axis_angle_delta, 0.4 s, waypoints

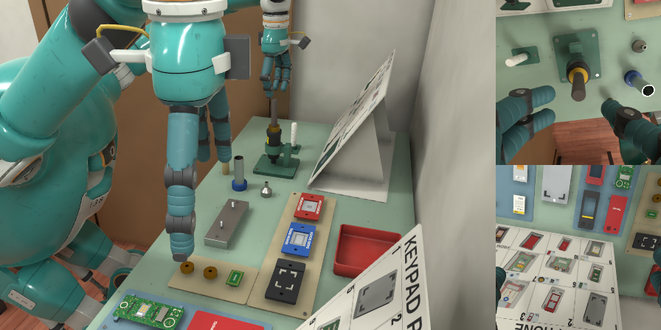R 491 -490 357, 0 0 -100, 0 100 0, 126, tips 0 -75 146, 12 74 147, -12 74 147. L 541 174 225, 0 0 -100, -39 -92 0, 40, tips 0 29 145, 12 -28 146, -12 -28 146. Base. Camera 563 -793 552, -8 87 -49, 100 9 -1

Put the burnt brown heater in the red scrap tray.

right position: 0.0 0.0 0.0
left position: 0.0 -0.1 -1.2; rotation: 0.27 -0.92 0.26 0.2; gripper: 3.4; thumb: 0.0 -0.4 0.0; index: 0.0 0.4 0.0; middle: 0.0 0.4 0.0
base: 0.0 0.0 0.0
